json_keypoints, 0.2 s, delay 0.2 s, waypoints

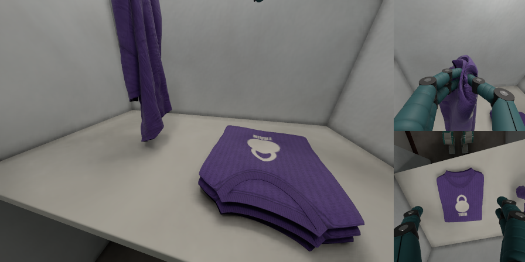R 440 -12 369, 1 0 -100, 0 100 0, 126, tips 0 -75 146, 12 74 147, -12 74 147. L 532 414 580, 96 3 -28, 4 -100 1, 4, tips 0 18 144, 12 -2 145, -12 -3 146. Base. Head 25 25. Camera 192 39 267, 82 38 -42, 42 -91 0
{"right": {"points": [439.3, -12.2, 489.1, 439.9, -84.8, 368.8, 440.1, 61.3, 369.4], "thumb": [0.0, -74.9, 145.6], "index": [11.5, 73.6, 146.7], "middle": [-11.5, 73.6, 146.7]}, "left": {"points": [416.4, 410.3, 614.0, 532.0, 402.6, 580.5, 531.1, 426.1, 580.4], "thumb": [0.0, 18.2, 144.3], "index": [11.5, -1.8, 145.5], "middle": [-11.5, -3.1, 146.1]}, "base": [0.0, 0.0, 0.000], "head": [0.435, 0.436]}

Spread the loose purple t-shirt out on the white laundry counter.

{"right": {"points": [440.4, -12.3, 490.3, 440.3, -85.2, 370.2, 440.6, 60.9, 370.3]}, "left": {"points": [407.1, 395.0, 676.3, 524.4, 390.7, 649.6, 523.3, 411.4, 649.4], "thumb": [0.0, -12.4, 128.1], "index": [11.5, 20.3, 132.1], "middle": [-11.5, 20.2, 132.1]}, "base": [0.3, -0.2, 0.000]}
